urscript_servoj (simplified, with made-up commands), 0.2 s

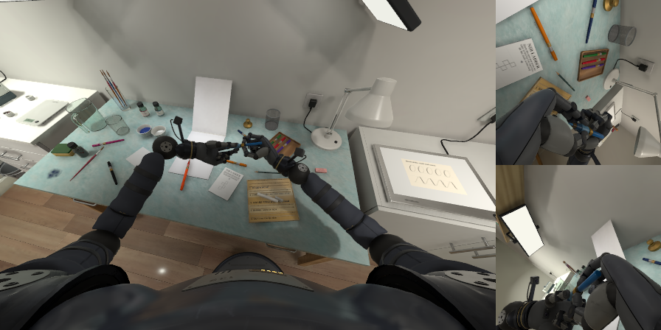R joints 18 28 -42 99 130 -13 -9, 511 25 256, -3 100 5, 100 3 9, 4, tips 18 33 106, 18 59 108, 6 45 63, -10 43 56, -21 39 53. L joints 19 30 -23 103 85 -63 106, 510 47 252, 3 -98 17, -34 15 93, 5, tips 15 -33 124, 24 -53 126, 6 -54 125, -10 -40 61, -20 -36 57. Torso joints 750. Base. Head 0 55. Camera 122 0 700, 57 0 -82, 0 -100 0
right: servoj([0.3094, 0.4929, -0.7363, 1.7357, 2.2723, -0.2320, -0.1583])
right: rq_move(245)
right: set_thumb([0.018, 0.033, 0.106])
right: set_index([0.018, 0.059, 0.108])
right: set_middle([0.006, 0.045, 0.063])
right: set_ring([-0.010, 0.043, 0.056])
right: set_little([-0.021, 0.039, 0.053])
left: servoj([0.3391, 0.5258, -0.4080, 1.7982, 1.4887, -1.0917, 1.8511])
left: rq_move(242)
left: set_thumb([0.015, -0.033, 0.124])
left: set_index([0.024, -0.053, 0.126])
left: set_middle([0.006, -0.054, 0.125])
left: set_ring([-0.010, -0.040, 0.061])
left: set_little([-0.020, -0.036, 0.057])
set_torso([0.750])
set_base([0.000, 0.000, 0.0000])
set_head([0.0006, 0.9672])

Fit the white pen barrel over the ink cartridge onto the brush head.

right: rq_move(254)
right: set_thumb([0.018, 0.037, 0.104])
right: set_index([0.019, 0.053, 0.106])
right: set_ring([-0.010, 0.042, 0.056])
right: set_little([-0.020, 0.039, 0.053])
left: rq_move(255)
left: set_thumb([0.016, -0.048, 0.119])
left: set_index([0.022, -0.045, 0.122])
left: set_middle([0.005, -0.046, 0.121])
left: set_little([-0.019, -0.036, 0.057])
set_base([0.000, 0.000, -0.0002])
